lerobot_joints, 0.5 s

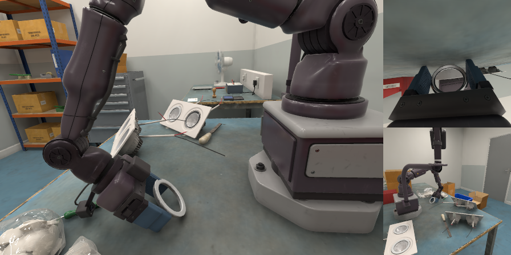R joints -12 66 6 88 -6 70 4, 304 87 24, -67 -19 -72, 28 -96 0, 74. Camera 201 362 272, 11 -94 -33, -99 -10 -5
{"j1.pos": -11.8, "j2.pos": 66.3, "j3.pos": 5.8, "j4.pos": 87.6, "j5.pos": -5.6, "j6.pos": 70.4, "j7.pos": 3.9, "grip.pos": 78}

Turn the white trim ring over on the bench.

{"j1.pos": -11.6, "j2.pos": 63.3, "j3.pos": 5.8, "j4.pos": 91.5, "j5.pos": -5.8, "j6.pos": 65.3, "j7.pos": 4.1, "grip.pos": 100}
